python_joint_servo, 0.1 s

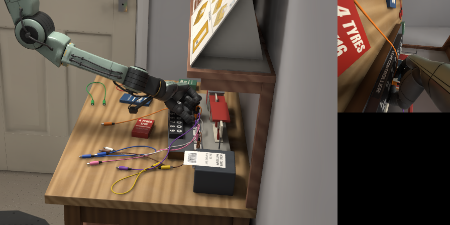R joints 15 13 62 63 -33 -142, 722 -75 44, 74 -33 -58, 41 91 0, 14, tips 22 33 129, 23 79 131, 8 54 86, -14 49 76. Torso joints 794. Camera 403 -1720 866, 12 89 -44, 99 -11 5
arm.servo_j([0.261, 0.227, 1.073, 1.096, -0.582, -2.477])
arm.gripper.move(0.014)
arm.move_thumb(0.022, 0.033, 0.129)
arm.move_index(0.023, 0.079, 0.131)
arm.move_middle(0.008, 0.054, 0.086)
arm.move_ring(-0.014, 0.049, 0.076)
torso.move(0.794)

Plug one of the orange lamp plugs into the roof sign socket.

arm.servo_j([0.257, 0.199, 1.136, 1.050, -0.595, -2.422])
arm.gripper.move(0.023)
arm.move_thumb(0.023, 0.027, 0.130)
arm.move_index(0.022, 0.085, 0.130)
arm.move_middle(0.008, 0.052, 0.089)
arm.move_ring(-0.014, 0.048, 0.079)
